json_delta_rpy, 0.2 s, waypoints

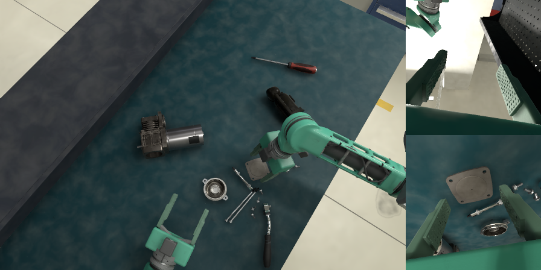R 410 -107 30, 19 28 -94, -82 57 0, 78. L 485 129 183, 18 -96 20, 98 20 5, 78. Base. Camera 354 202 1033, 24 -27 -93, -79 -61 -3

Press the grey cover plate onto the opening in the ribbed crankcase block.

{"right": {"position": {"x": 2.8, "y": 5.1, "z": -13.4}, "rotation": {"roll": 0.0, "pitch": 0.0, "yaw": 0.4}}, "left": {"position": {"x": -0.1, "y": 0.0, "z": -0.2}}, "base": {"forward": 0.0, "left": 0.1, "turn_left": 0.0}}
